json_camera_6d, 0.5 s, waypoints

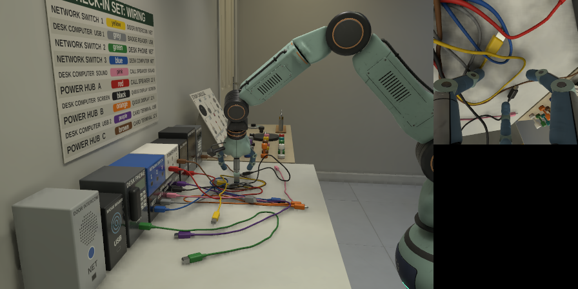R 67 89 1164, 4 80 59, 5 -60 80, 81, tips 0 -50 146, 41 24 146, -41 24 147. Base. Camera 381, -1 -98 -22
{"arm": {"position": [0.067, 0.089, 1.164], "rotation": [-0.998, 0.001, 0.063, 0.050, -0.595, 0.802], "gripper": 0.081, "thumb": [0.000, -0.050, 0.146], "index": [0.041, 0.024, 0.146], "middle": [-0.041, 0.024, 0.147]}, "base": [0.000, 0.000, 0.000]}

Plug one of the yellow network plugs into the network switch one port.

{"arm": {"position": [0.072, 0.087, 1.177], "rotation": [-0.998, 0.010, 0.068, 0.047, -0.632, 0.774], "gripper": 0.081, "thumb": [0.000, -0.049, 0.147], "index": [0.042, 0.024, 0.146], "middle": [-0.041, 0.024, 0.147]}, "base": [0.000, 0.000, 0.000]}
